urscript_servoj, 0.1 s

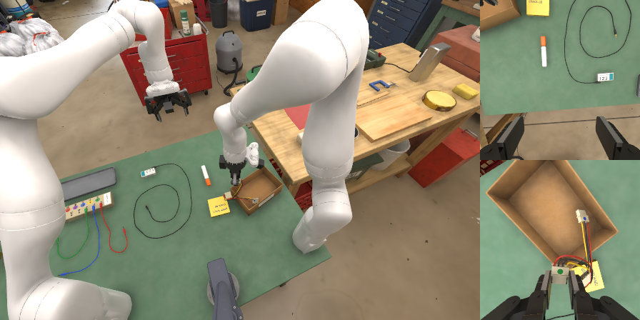R joints 64 20 37 127 -19 39 -125, 318 -149 86, 0 0 -100, -93 37 0, 22. L joints 26 40 -18 53 12 88 140, 543 11 252, 0 0 -100, 0 100 0, 85. Camera -90 -24 777, 56 -19 -80, -33 -95 0
servoj([1.1253, 0.3454, 0.6528, 2.2101, -0.3306, 0.6812, -2.1893]) # right
rq_move(189) # right
servoj([0.4480, 0.7035, -0.3143, 0.9197, 0.2014, 1.5436, 2.4450]) # left
rq_move(0) # left

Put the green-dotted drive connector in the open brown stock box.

rq_move(218) # right
